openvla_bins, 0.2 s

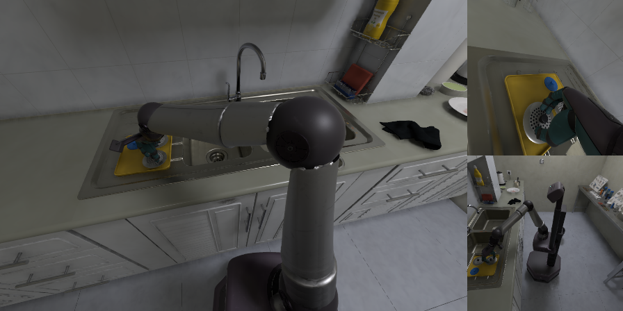R -290 2 621, 0 67 74, -77 -48 43, 33, tips 15 23 124, 24 71 126, 6 71 125, -10 40 66, -21 39 59. Base. Head 2 48. Camera 1335, 0 -67 -74

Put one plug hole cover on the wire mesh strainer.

128 128 128 128 128 128 84 128 130 128 128 126 128 128 126 128 128 128 128 128 128 128 128 128 128 128 128
